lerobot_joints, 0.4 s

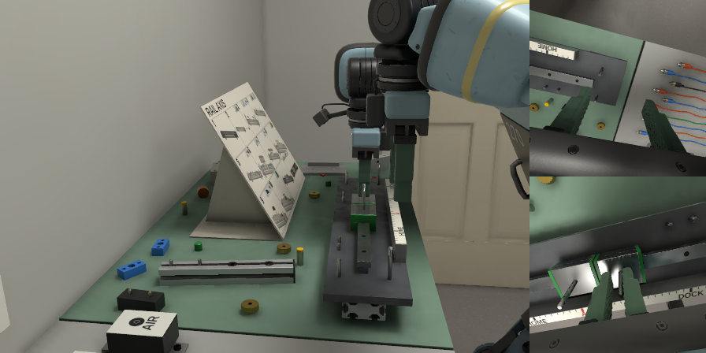R joints 117 -1 -88 92 -89 92 93, 409 90 965, 0 0 -100, 0 -100 0, 14. L joints 123 79 -75 124 -76 108 -132, 369 380 1067, 0 0 -100, -1 100 0, 65. Torso joints 420. Base. Camera 426 1033 1268, 17 -94 -28, -98 -17 -3
{"right_j1.pos": 116.7, "right_j2.pos": -0.7, "right_j3.pos": -88.1, "right_j4.pos": 91.7, "right_j5.pos": -88.7, "right_j6.pos": 91.8, "right_j7.pos": 92.7, "right_grip.pos": 13, "left_j1.pos": 123.0, "left_j2.pos": 78.9, "left_j3.pos": -74.8, "left_j4.pos": 123.5, "left_j5.pos": -75.6, "left_j6.pos": 107.8, "left_j7.pos": -132.4, "left_grip.pos": 59, "t1.pos": 420.0, "forward.pos": 0.0, "left.pos": 0.0, "turn_left.pos": 0.0}

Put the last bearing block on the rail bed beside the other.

{"right_j1.pos": 116.7, "right_j2.pos": -1.3, "right_j3.pos": -88.1, "right_j4.pos": 91.1, "right_j5.pos": -88.8, "right_j6.pos": 91.8, "right_j7.pos": 92.5, "right_grip.pos": 12, "left_j1.pos": 123.0, "left_j2.pos": 79.0, "left_j3.pos": -74.8, "left_j4.pos": 123.5, "left_j5.pos": -75.6, "left_j6.pos": 107.8, "left_j7.pos": -132.5, "left_grip.pos": 59, "t1.pos": 420.0, "forward.pos": 0.0, "left.pos": -0.1, "turn_left.pos": 0.0}
